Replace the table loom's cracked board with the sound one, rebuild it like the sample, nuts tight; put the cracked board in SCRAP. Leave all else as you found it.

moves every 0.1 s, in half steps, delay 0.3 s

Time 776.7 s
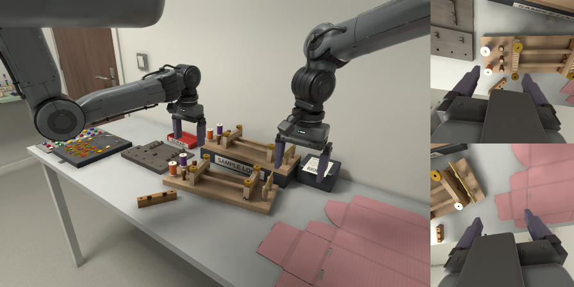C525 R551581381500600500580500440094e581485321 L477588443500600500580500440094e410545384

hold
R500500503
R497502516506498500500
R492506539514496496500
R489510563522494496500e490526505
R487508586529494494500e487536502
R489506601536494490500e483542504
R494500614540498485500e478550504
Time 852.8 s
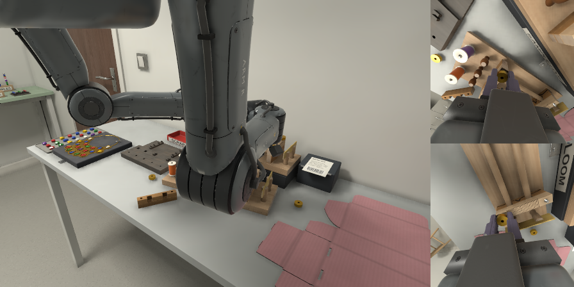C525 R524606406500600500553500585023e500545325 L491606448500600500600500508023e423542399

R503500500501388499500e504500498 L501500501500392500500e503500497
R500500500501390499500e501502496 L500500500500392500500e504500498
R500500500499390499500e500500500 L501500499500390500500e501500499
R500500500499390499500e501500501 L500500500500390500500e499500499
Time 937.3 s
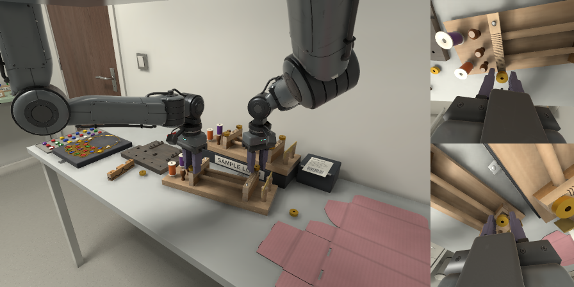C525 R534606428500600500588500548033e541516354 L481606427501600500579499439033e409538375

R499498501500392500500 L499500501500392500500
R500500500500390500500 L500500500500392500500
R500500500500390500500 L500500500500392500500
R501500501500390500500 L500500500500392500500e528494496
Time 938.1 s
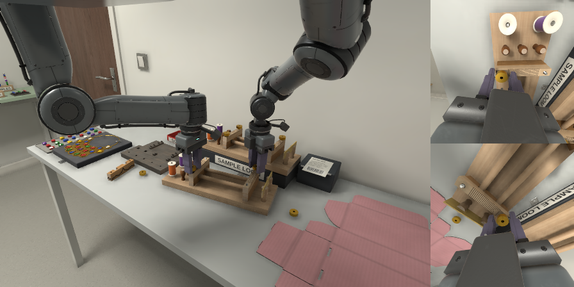C525 R534606428500600500444501583033e547506362 L481606426500600500553500585033e423538373

R500500497499390501500 L501500499500392500500e501500499
R500500500500400500467 L500500500500398500467e501500499
R499500501500438500500 L500500500500436500500
R499500501500478500500 L500500500500478500500
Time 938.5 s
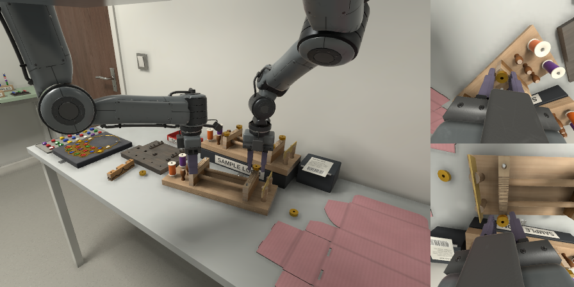C525 R534606427500600499401500514033e548501365 L481606427500600500473500596033e423537373

hold
hold
hold
hold
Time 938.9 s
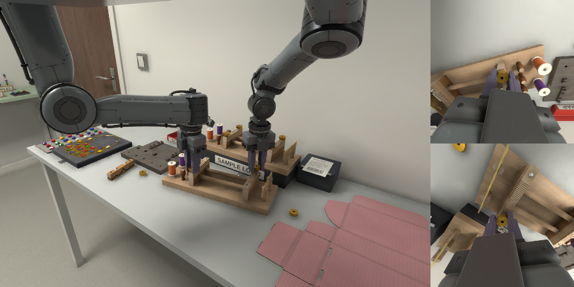C525 R534606428500600500403500475024e549498367 L481606427500600500438500578025e424537373

hold
R500500500500546500500 L500500500500546500500
R500500500500592500500 L500500500500592500500
R500500500500608500500 L500500500500610500500
R500500500500610500500 L500500500500612500500
R500500500500610500500 L500500500500612500500
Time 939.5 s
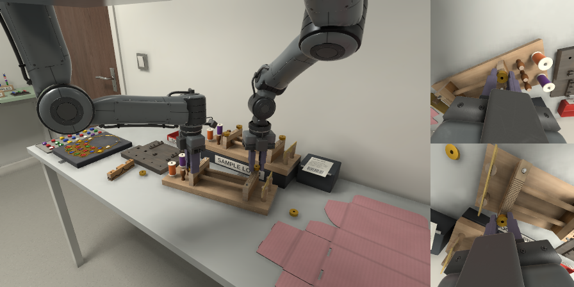C525 R534606428500600500400500499023e549499367 L481606426500600500458500591024e422538374

R500500500500610500500 L500500500500610500500
R501500499500610500500 L500500500500610500500
R501500499500610500500 L500500500500612500500
R500500500500610500500 L500500500500612500500
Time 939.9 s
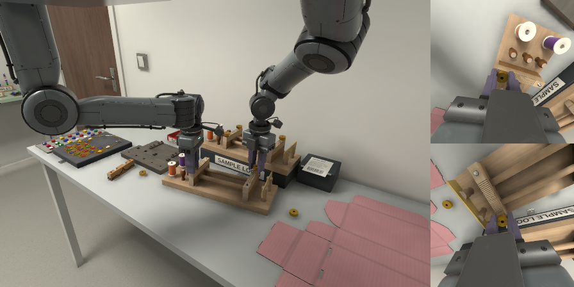C525 R534606428500600499432500574023e548504363 L481606426500600500539500592024e414538375

R500500500500610500500 L500500500500610500500
R500500500500608500500 L499500501500610500500
R500500500500608500500 L499500501500610500500
R500500500500610500500 L499500501500610500500
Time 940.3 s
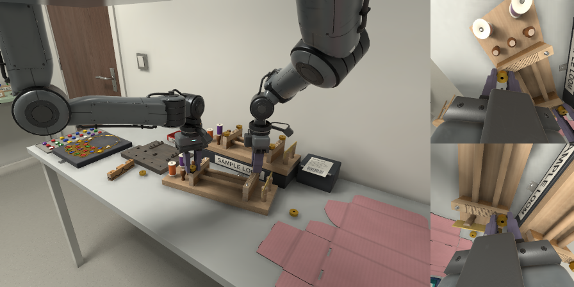C525 R534606428500600500510500599023e546509360 L481606426500600500595500532024e409538376

R500500500500610500500 L499500501500608500500
R500500500499610499500 L499500501500608500500
R500500500499610499500 L499500501500610500500
R500500500500608500500 L499500501500610500500
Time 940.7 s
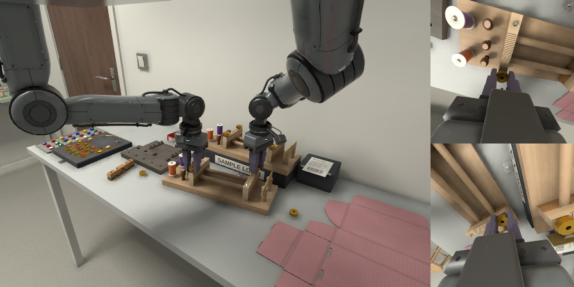C525 R534606427500600500581500559023e543514356 L481606426500600500587500450024e407538376

R500500500500608500500 L499500501500608500500
R500500500500610500500 L499500501500608500500
R499500501500610500500 L499500501500610500500e508500527
R499500501500608500500 L499500501500610500500
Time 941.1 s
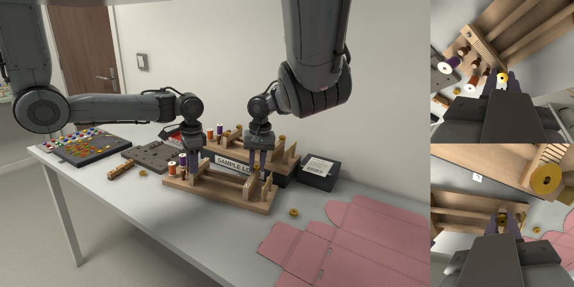C525 R534606427500600500598500480023e538520351 L481606426500600500521500402024e406538378

R499500501500608500500 L500500503500608500500
R499500501500610500500 L500500503500608500500
R499500501500608500500 L500500503500610500500
R499500501500608500500e474512487 L500500503500610500500
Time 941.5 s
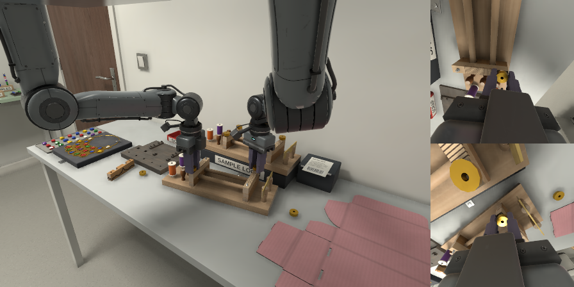C525 R534606427500600500550500414023e531526346 L481606426500600500442500419025e408538383

R499500501500608500500 L500500503501610501500e499496537
R499500501500608500500 L500500503503608500500e495496517
R499500501500610500500 L500500503500608500500e498500509
R499500501500610500500 L499500501500610500500e499500504
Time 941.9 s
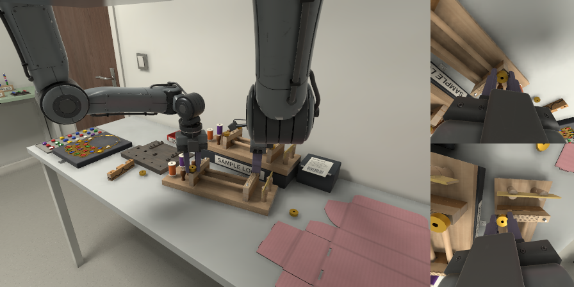C525 R534607427500600500470500405023e523529342 L481606426500600499401500489025e410538391

R499500501500608500500 L499500501500610500500e496500502
R500500500500608500500 L499500501500608500500e497500500
R500500500500600500510e487498505 L499500501500602500510e497500500
R500500500500562500500 L499500501500564500508
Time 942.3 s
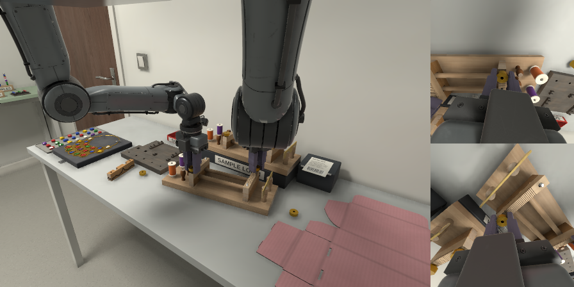C525 R534607427500600500409500459023e518531341 L481606426500600500425500566024e410537394

hold
R499500501500502500500
hold
hold
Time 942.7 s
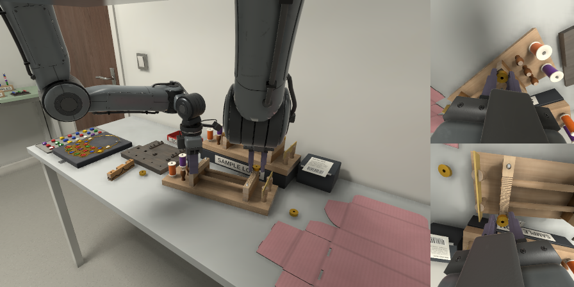C525 R534607427500600500402500517033e515530342 L481606426500600500476500597025e410537394

R501500501500492500500 L501500501500492500500
R501500501500452500500 L501500501500454500500e499506472
R500500500500412500500e508502497 L500500500500412500500
R500500497500394500500 L500500494500394500500
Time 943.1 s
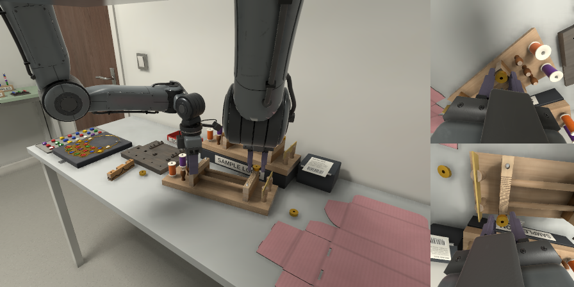C525 R534607427500600500401500517033e514530342 L481606426500600500475500597032e410537395

R497500500500390500500 L499500499501390499500
R501498501500390500500 L500500503501390499500
R501500501500392500500 L501500501500392500500
R500500500501392501500 L501500499500392500500
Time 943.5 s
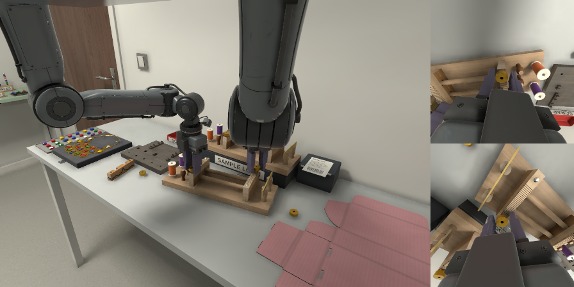C525 R534607427500600500412500453033e516530341 L481607426500600500421500561033e410538387

R500500500500390503500 L499500499501392501500
R501500499499392501500e535486515 L500500500501392501500
R500500500500392500500 L501498501500390500500
R500500500500392500500 L501498501500390500500
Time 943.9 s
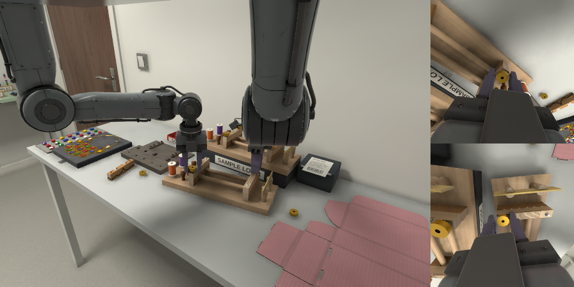C525 R534606428500600500476500403033e522530341 L481607426500600500402500482033e407538380

R497500500499392501500 L499500499500392500500
R501500501499392501500 L497502500500392500500
R501500501500392500500 L500500500500392500500
R500498500500390500500 L503500500501392501500
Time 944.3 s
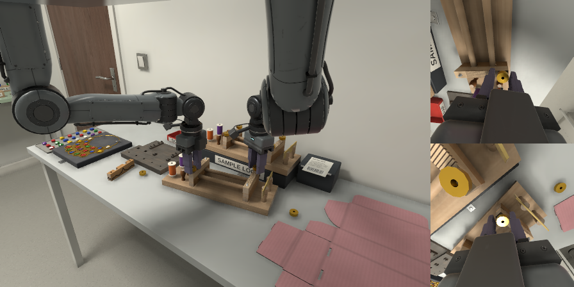C525 R534607427500600500556500417033e529527345 L481606426500600500448500415033e407538377

R500500500499390501500 L500500500501390501500
R500500500499392501500 L499500501500390500500
R500498500500392500500 L499500501500392500500
R501500499500392500500 L500500500500392500500
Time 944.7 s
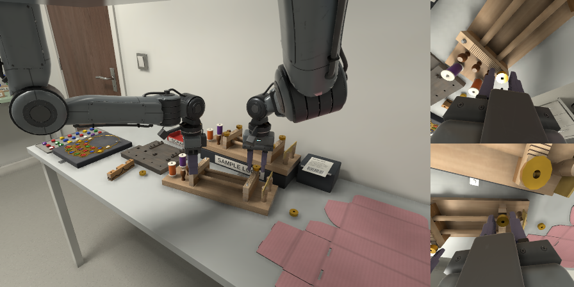C525 R534607427500600500599500487033e536521350 L481606426500600500528500404033e407538376

R500500500500392500500 L500500500500392500500
R499500501500392500500 L500500500500392500500e531500501
R500500500499392501500 L500500500500392500500
R503498500499392501500 L501500499500392500500
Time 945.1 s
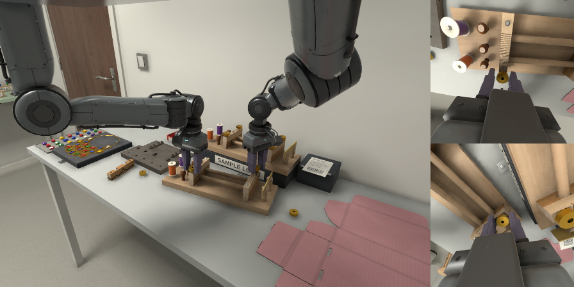C525 R534607427500600500576500565033e542516354 L481607426500600500590500457033e410538375

R500498500500390500500 L501500501499392501500
R500500500500390500500 L499500501499390501500
R500500500500392500500 L500500500500390500500e521496498
R499500501500392500500 L500500500501392501500e501500501
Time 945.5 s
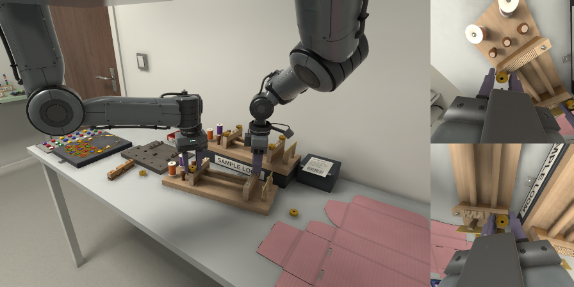C525 R534607427500600500504500600033e545510359 L481607426501600500593499538033e417538374

R497500500500390500500 L497500500500392503500e497500503
R499498501500390500500 L500500500500390500500e500500500
R501500501500390500500 L500500500500390500500e501500499
R500500500500390500500 L499500499500392500500e500500500
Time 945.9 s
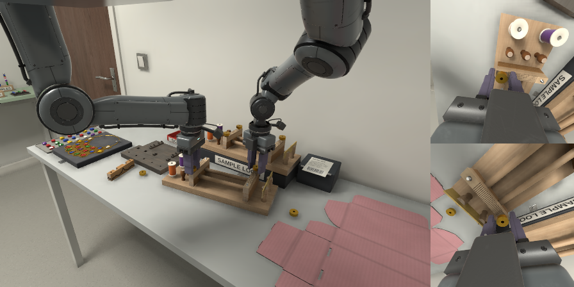C525 R534607427500600500428500570033e547505362 L481606426500600500534500594033e423538373

R500500500499398501500 L500500500500398500500e500500500
R500500500499438501500 L501500499500436500500
R499500499500480500500 L500500500500478500500
hold
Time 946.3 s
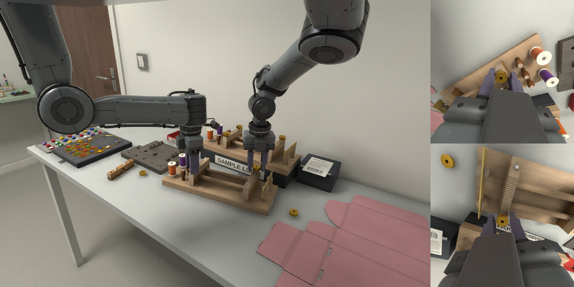C525 R534607428500600500400500493033e549500366 L481606427500600500454500589033e423537373

R500500500500500500467 L500500500500502500467
L500500500
L500500500500500500500
hold
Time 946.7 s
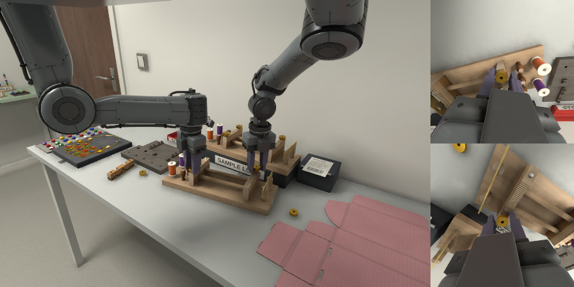C525 R534607427500600500403500475033e549498367 L481606426500600500438500578032e424537373

hold
hold
hold
hold
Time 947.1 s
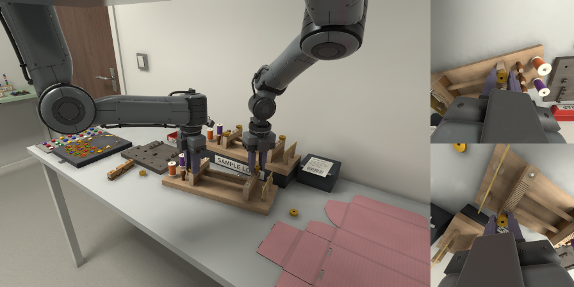C525 R534607427500600500403500475025e549498367 L481606426500600500438500578024e424537373

R500500500500548500500 L500500503500546500500
R500500500500594500500 L500500503500594500500
R500500500500608500500 L499500501500610500500
R500500500500610500500 L499500501500610500500
R500500500500610500500 L499500501500610500500
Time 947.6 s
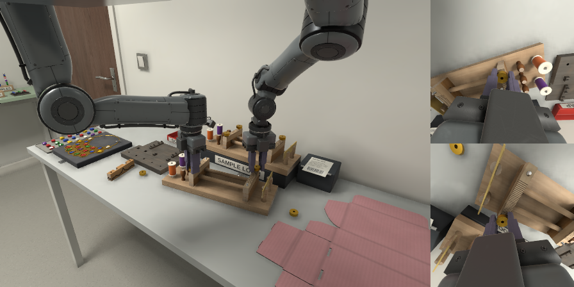C525 R534607427500600500401500490025e549499366 L481606426500600500449500586023e422538374

R500500500500610500500 L499500501500612500500
R500500500500608500500 L499500501501612499500
R500500500500608500500 L499500501501612499500
R500500500500610500500 L499500501500612500500
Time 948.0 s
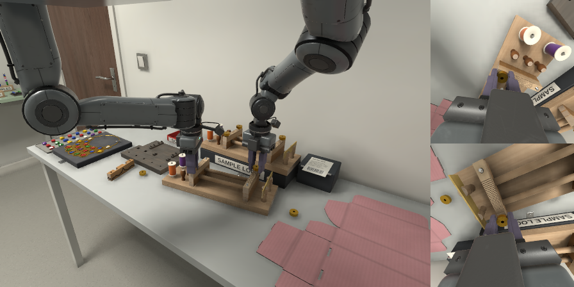C525 R534607427500600500425500567025e548504363 L481606426500600500529500596023e414538375

R500500500500610500500 L499500501501612501500
R500500500500610500500 L499500501501610501500
R500500500500610500500 L499500501500610500500
R500500500500608500500 L499500501500612500500
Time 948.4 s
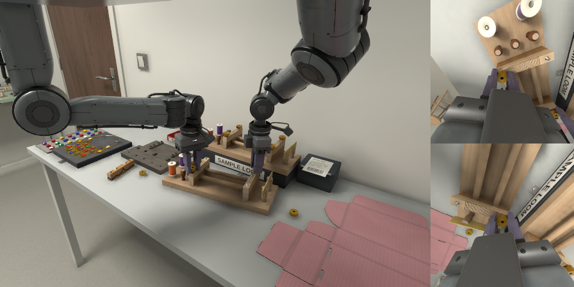C525 R534607427500600500499500600025e546509359 L481607426500600499591500542023e409538375

R499500501500608500500 L499500501500612500500
R499500501500610500500 L497500503500612500500
R499500501500610500500 L497500503500612500500
R499500501500608500500 L497500503500610500500
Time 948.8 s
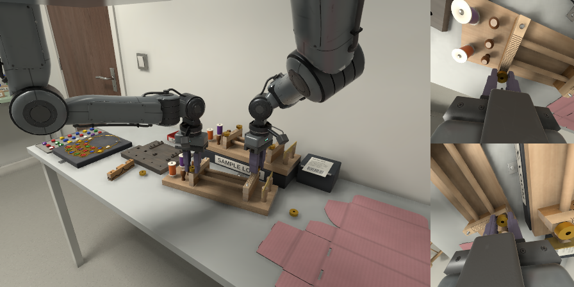C525 R534607427500600500574500567025e543514355 L481607426500600500592500461023e407538376

R499500501500610500500 L499500501500610500500
R499500501500610500500e473524479 L499500501500612500500e507500525
R499500501500608500500 L499500501500612500500
R499500501500608500500 L497500503500612500500
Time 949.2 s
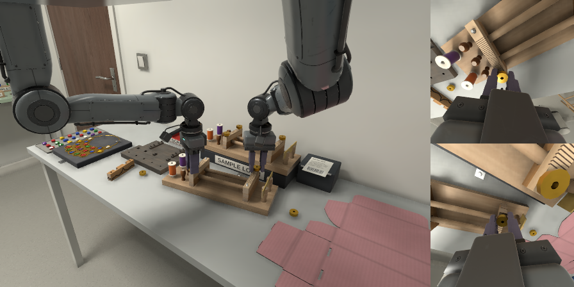C525 R534607427500600500600500490025e538520351 L481607426500600500533500405023e406538378

R499500501500610500500 L497500503500612500500
R499500501500610500500 L497500503500612500500
R499500501500608500500 L499500504500610500500
R499500501500608500500 L497500503500610500500e501494547
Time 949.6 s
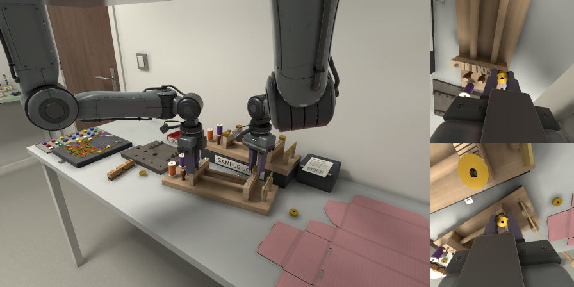C525 R534607427500600500559500420025e531526346 L481607426500600500451500413023e408538384

R499500501500608500500 L497500503500612500500e497496530
R499500501500608500500 L497500503500612500500e496498513
R499500501500610500500 L497500503501612499500e496500504
R499500501500610500500 L497500503501612499500e497500503
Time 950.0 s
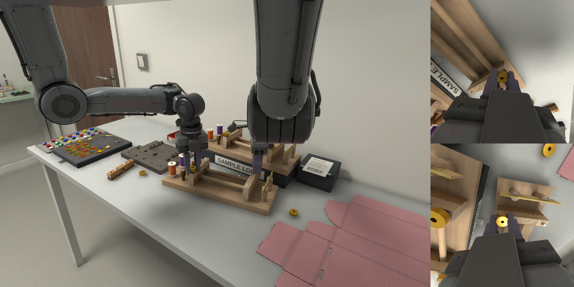C525 R534607427500600500480500402025e523530342 L481607426500600500403500477023e410537392

R500500503500608500500 L497500503500610500500e497500503
R499500501500608500500e485496508 L497500503500610500500e496498504
R499500501500600500510e494498503 L497500503500604500510e496500502
R499500501500562500508 L497500503500566500500
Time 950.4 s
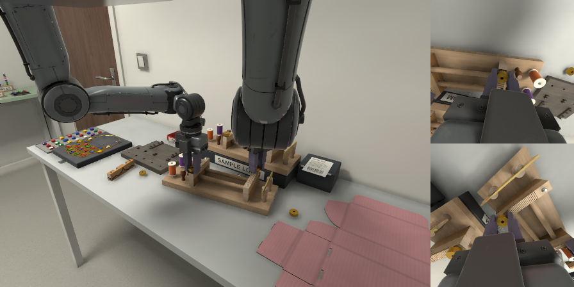C525 R534607427500600500413500450025e517531341 L481607426500600500418500558023e410537394

hold
Le497502497
hold
R501498501500500500500
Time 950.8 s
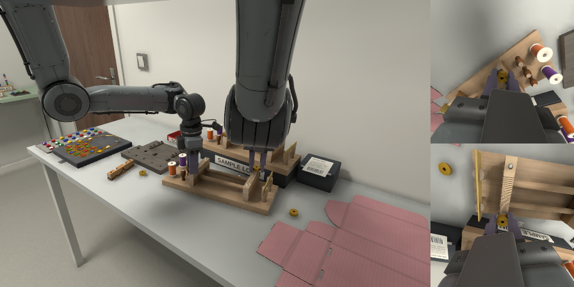C525 R534607427500600500401500516025e515530342 L481607426500600500473500596023e410537395

R501498501500492500500 L503500500500494500500
R500500500500454500500e501500499 L501500501500454500500
R500500500500412500500 L500500500500412500500
R499500499500394500500 L500500497500394500500
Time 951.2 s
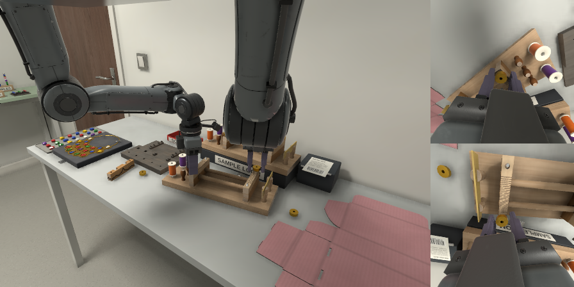C525 R534607427500600500401500517033e515530342 L481607426500600500475500597033e410537394

R503500500500390500500 L501500499501392499500
R501500501500390500500 L500500500501392499500
R500500500500392500500 L499500501500392500500
R499500499500392500500 L500500500500392500500
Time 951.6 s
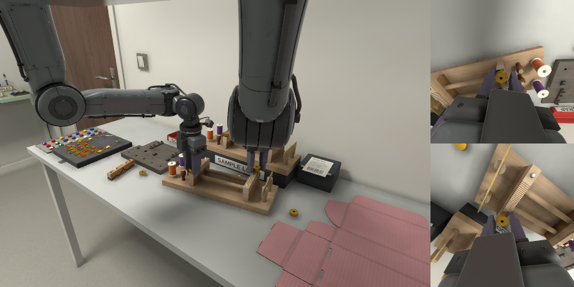C525 R534607427500600500407500462033e517530341 L481607426500600499428500569033e409538387

R500500500499392501500 L500498500501392501500
R500500500499392501500 L500500500501392501500
R501500501500392503500e535484518 L500500500500390500500
R501502499499392501500 L500500500500390500500
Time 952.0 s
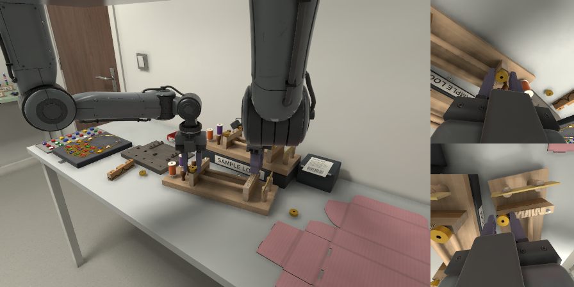C525 R534607428501600500466500406033e522530341 L481607427501600500400501493033e407538381

R500498500500392500500 L500500500500392500500
R499498501500392500500 L500500500500392500500
R499500501499392501500 L500500500500392500500
R500500500499392501500 L501500501501392501500
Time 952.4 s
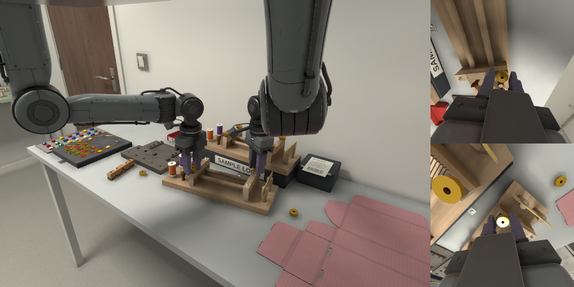C525 R534607427500600500547500412033e529526345 L481607426500600500439500421033e406538377

R500500500499390501500 L501500501501392501500
R500500500499390501500 L500500500500392500500
R500500500500392500500 L499500499500390500500
R501500499500392500500 L500500500500390500500e524500497
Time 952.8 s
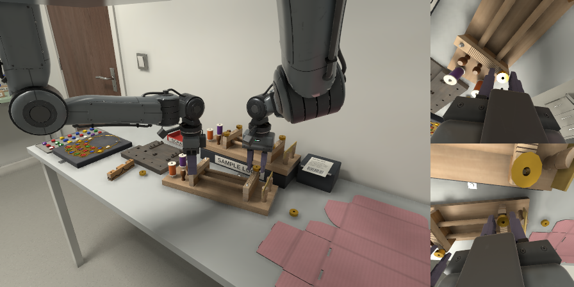C525 R534607428500600500597500476033e537521350 L481607426500600500518500402033e407538376

R500500500499392501500 L500500500500392500500
R500498503500392500500 L501500501500392500500
R499498501500390500500 L499500501500392500500
R499500499500392500500 L499500499499392501500
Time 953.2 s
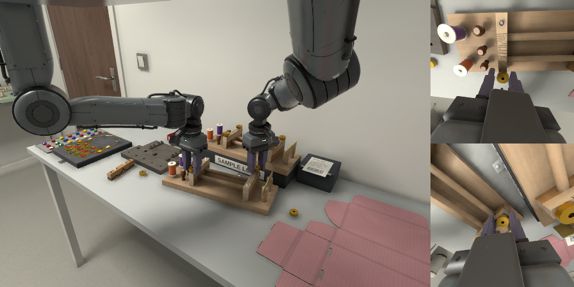C525 R534607427500600500582500557033e542515355 L481607426500600500585500448033e411538375

R500500500500392500500 L500500500499392501500
R501500501499390501500 L501500501500392500500
R500500500499390501500 L500500500501390501500e524498495
R500500500500392500500 L500500500500390503500e503500506
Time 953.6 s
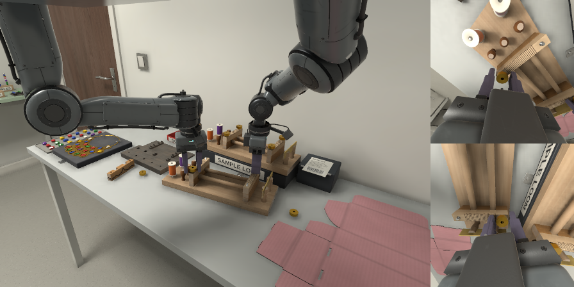C525 R534607427500600500514500599033e545510359 L481607426500600500596500528033e417538374

R500500500500392500500 L496500502499392501500e499500504
R499498501500390500500 L500500500500392500500e501500499
R500500500500390500500 L501500499500390500500e500502497
R499500499499390501500 L500500500500390500500e500500500
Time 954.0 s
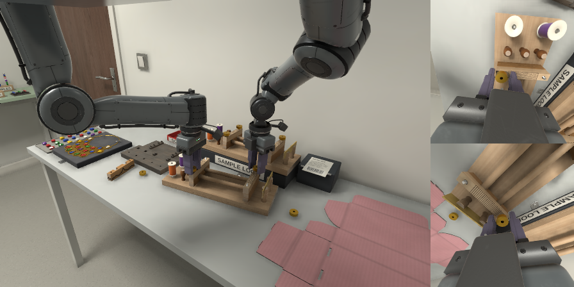C525 R534607427500600500436501577033e547505363 L481607426500600500543500590033e423537373

R500498500499398501500 L499500501500398500500e500500500
R500498500501438501500 L500500500500438500500
R500500500 L501500499500478500500
R500500500500498500500
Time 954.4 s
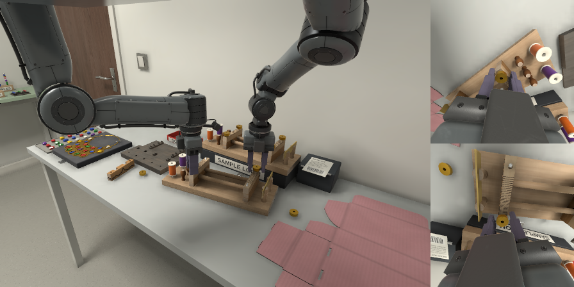C525 R534607427500600499400500503033e548500366 L481607426500600500462500593033e423537373

R499500501500500500467 L499500501501500501467
hold
hold
hold
